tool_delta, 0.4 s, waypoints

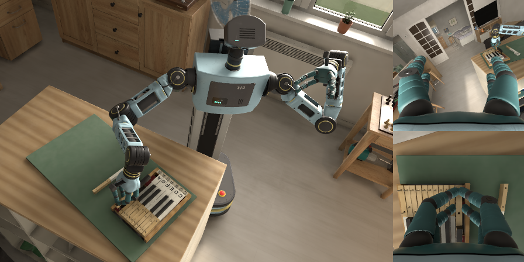R -145 1088 556, -24 94 -26, -77 -2 64, 0, tips 18 -5 130, 19 6 130, -19 12 130, -19 -10 130. L 532 744 874, -60 8 -79, -70 42 58, 112, tips 19 66 131, 19 -66 131, -19 -66 131, -19 66 131. Base. Camera 1184, 9 76 64, 99 -12 0

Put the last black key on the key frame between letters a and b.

R498498505501500500500t500514492i500478487m500479489r500521489 L501501500500500500500 B500500501
